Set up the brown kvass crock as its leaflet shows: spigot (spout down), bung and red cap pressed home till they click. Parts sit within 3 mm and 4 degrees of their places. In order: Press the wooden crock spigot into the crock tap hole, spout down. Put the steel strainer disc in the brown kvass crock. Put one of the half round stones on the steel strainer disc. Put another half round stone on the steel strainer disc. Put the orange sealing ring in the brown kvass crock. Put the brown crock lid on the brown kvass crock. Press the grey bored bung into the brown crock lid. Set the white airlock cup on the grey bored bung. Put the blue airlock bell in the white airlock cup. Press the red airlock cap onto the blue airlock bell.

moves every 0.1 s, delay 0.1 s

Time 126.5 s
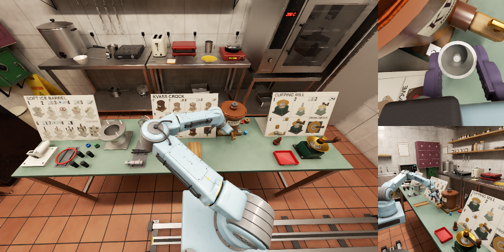C549 R558653380545582535562500422036e469591318 E500549

R500471498501481500500e510461492
R500470497501481500500e513459491
R499470496500481500500e517458490
R499468497500481500500e519457488
R500466496500481500500e521457486
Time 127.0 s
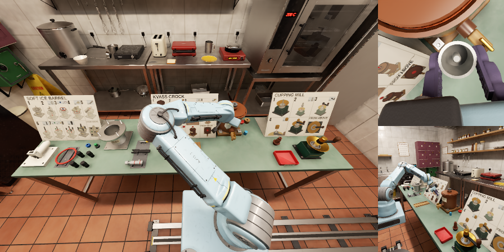C549 R557634378528582550587500451036e476568313 E500549

R500464495500481500500
R499464495500481500500
R499462495500481500500
R500461495500481500500
R503464497500482500500
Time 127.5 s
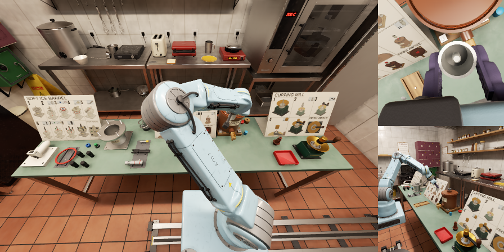C549 R557614375509582556599500485036e491544301 E500549

R515472505500484500500
R526482512500488501500e541482510
R526494514500493501500e530493517
R518500510e518500516
R509502505
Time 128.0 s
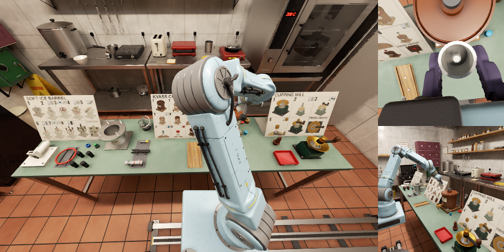C549 R568608380499582557600501501036e508536304 E500549

hold
hold
hold
hold
R500500507
R499500517
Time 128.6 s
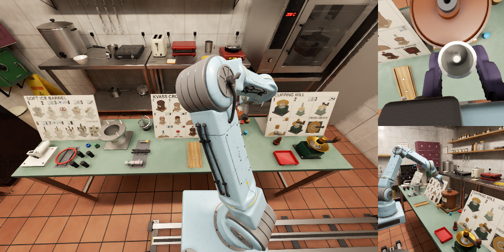C549 R568608382499582557600501501036e509536306 E500549

R499500530
R499500540e500520529
R500501541e500522530
R499502536
R500505522
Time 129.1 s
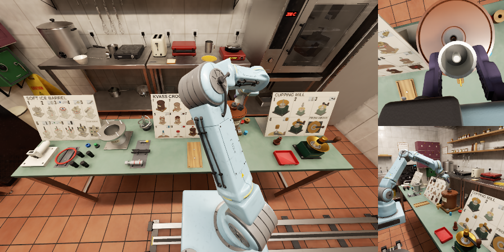C549 R568609401499583556600501501036e509546319 E500549

R500511510
R500513502
R500512500
R500511500
R500511500
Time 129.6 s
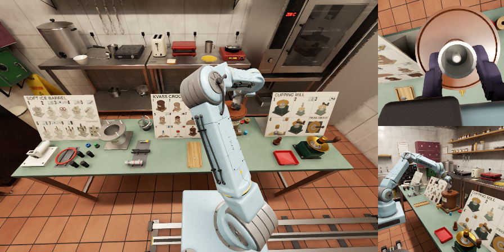C549 R568615403499582557600501501036e509549323 E500549

R500509500
R500508499
hold
R500502500
R500500500499500500500
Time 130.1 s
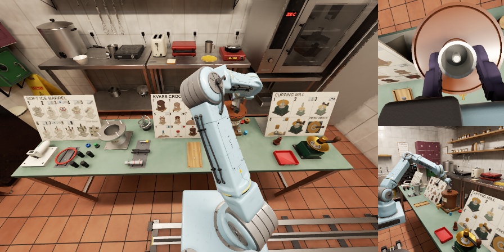C549 R568618403499582557600501501036e509550324 E500549

R500500500
hold
R500500499500500500510
R500500500500500500509
R500500500
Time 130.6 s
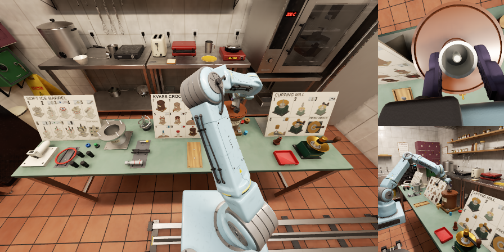C549 R568618403499583556600501501045e509550324 E500549

hold
R500499500
R499492500e497499498
R498483499e497496495
R501471498500499500500
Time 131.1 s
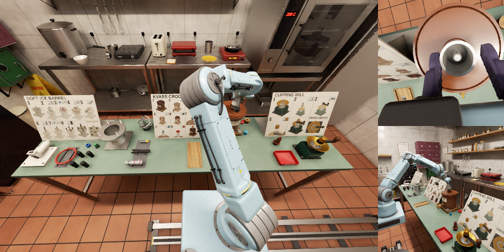C549 R567614403499583556600501501045e509549323 E500549

R507463495499497500500
R523474486498492499500
R537490477496487499500e539481496
R546498472495485499500e546484499
R546500471495484499500e547487499
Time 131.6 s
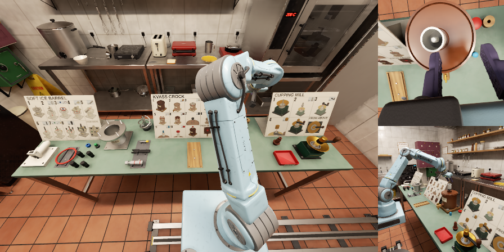C549 R581605394491586551598500518045e524539318 E500549

R544504471495483498500e546492501
R541510474495482498500e541497504
R532521479495482497500e535504510
R523533485495483497500e527510514
R511544491495483497500e519515519
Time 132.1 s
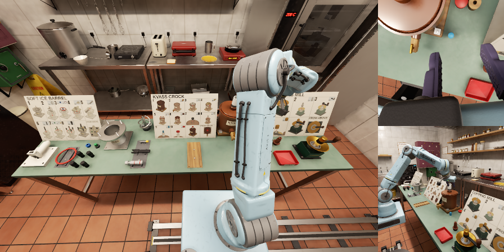C549 R601616381479591536586499552045e545539322 E500549

R505552495496483496500e514520523
R501555498496484496500
R500556499496484496500
R500556499496484496500e510527525
R500554499497485496500e508529524
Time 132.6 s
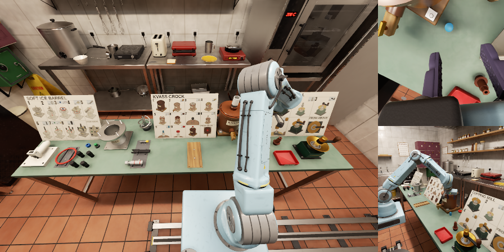C549 R602643380476594523568499574045e552552335 E500549

R500552499497486496500e507529522
R501547498497487496500e507527519
R500534499497490497500e505521514
R500523500498493498500e503515509
R500511500e501507505
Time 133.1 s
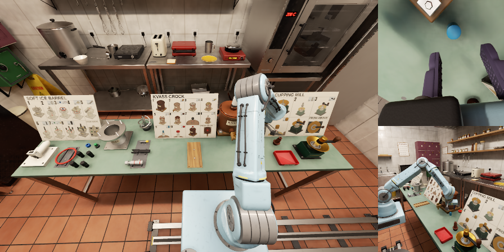C549 R602665379478597513550500587045e556565344 E500549

Re500501501
hold
hold
R499506503500500500488
R497512506
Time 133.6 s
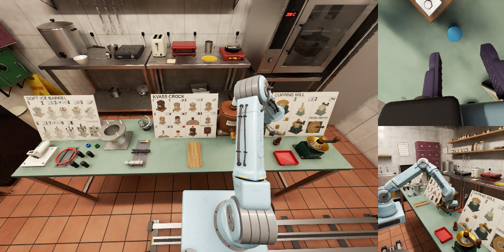C549 R601667380478597513549500587043e556566345 E500549

R496517508
R495517507
R496515505e498513507
R497512504
R499507502
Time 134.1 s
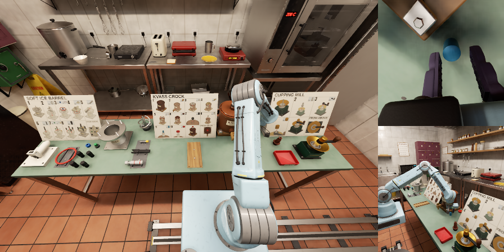C549 R599675383478597513550500587033e555572348 E500549

hold
hold
R500499500500500500486
hold
R500500500
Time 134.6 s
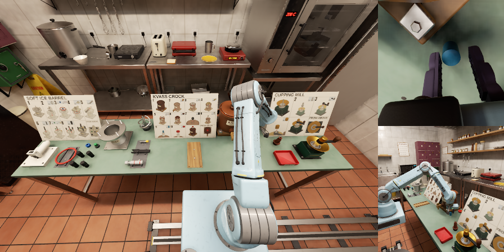C549 R599675383478597513550500587020e555572348 E500549

hold
R500500500500500500497
hold
hold
hold
R500493500
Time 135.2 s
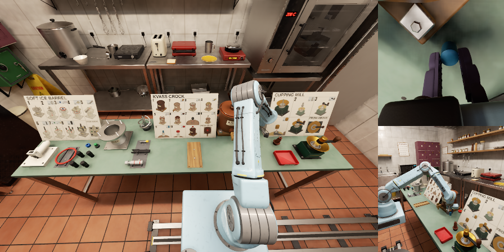C549 R599675383478597513550500587020e555572348 E500549

R500483500500501500500
R500470500500505500500
R500461501500510500500e488478488
R500452500500513500500e484474485
R500449500500515501500e484473483
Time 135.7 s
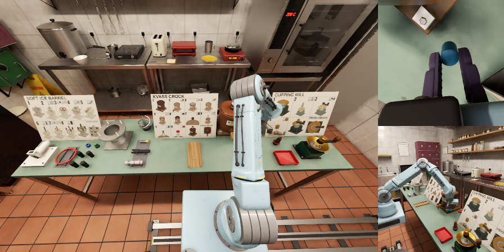C549 R600658383480597516560500580020e551562343 E500549

R501445500500516501500e485473481
R500447500499516500500e485476481
R500446501499517500500e485477481
R500447501500516500500e486480482
R497449503500516500500e485484484
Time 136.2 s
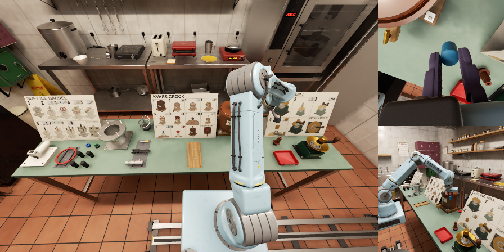C549 R600625384486597522584499555020e542549332 E500549

R490453506500517501500e482488486
R481461513500518501500
R473471518499518500500
R464480523499518500500
R458485526500518500500e464512503
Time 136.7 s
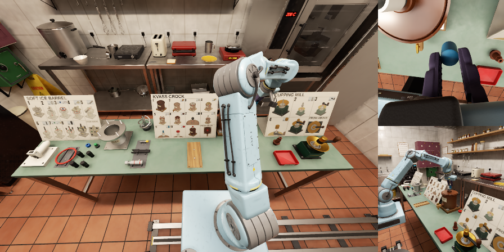C549 R588608391493597525597500526020e529546328 E500549

R458489526500517500500e464516505
R462491524500515501500e470516505
R472494518500511501500e480512503
R482496511500507500500
R491498505500504500500
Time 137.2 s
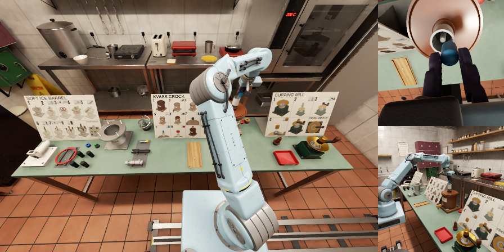C549 R571604402500597526600500502020e515553329 E500549

hold
hold
hold
R500506501
R499512501499500500500
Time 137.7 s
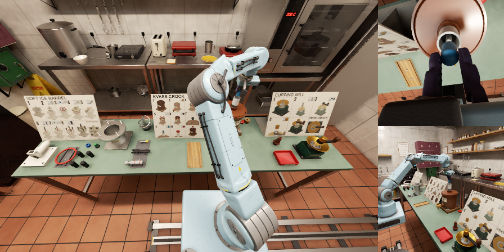C549 R570605403500597526600500500020e514553330 E500549

R499515501
R500515500
R500514500
R500511500
R500507500
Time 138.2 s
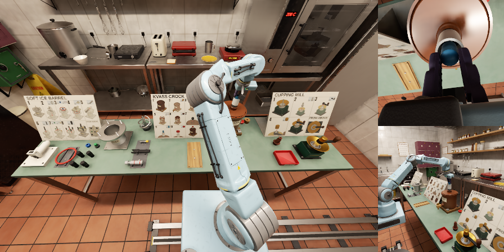C549 R570612403500597525600500500020e513556331 E500549

hold
hold
hold
R500500500500500500503
hold
hold
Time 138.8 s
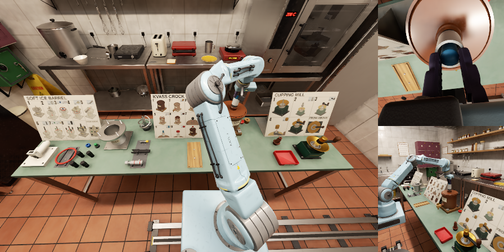C549 R570613403500597525600500500023e513556332 E500549

hold
hold
hold
R499493500
R498485501500501500540e499498498
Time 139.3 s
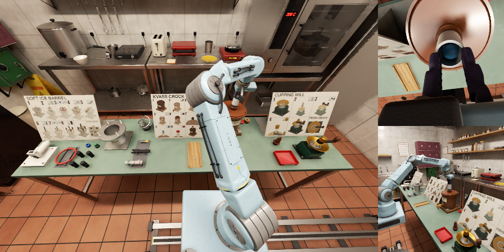C549 R570613403500597525600500500023e513556331 E500549

R504482503499505500540
R510483506498510500540
R517490509497514501536
R519497510496516502500
R521501511495517502500
